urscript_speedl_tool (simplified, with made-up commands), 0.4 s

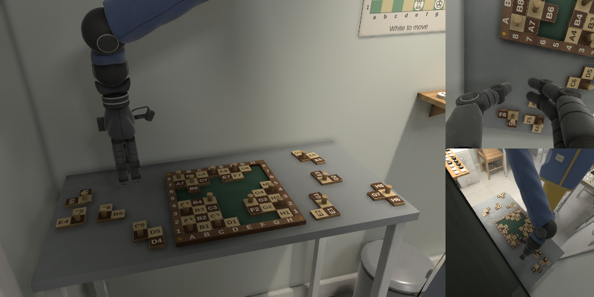R -254 444 759, 0 100 -1, 35 -1 -94, 28, tips 0 -26 176, 15 25 178, -15 24 178. Camera 514, -1 45 89, 100 2 0

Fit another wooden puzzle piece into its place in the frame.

speedl(in_tool([-0.245, -0.045, 0.017, 0.00, 0.01, -0.94]), a=5)
rq_move(208)
set_thumb([0.000, 0.000, 0.000])
set_index([0.000, 0.000, 0.000])
set_middle([0.000, 0.000, 0.000])
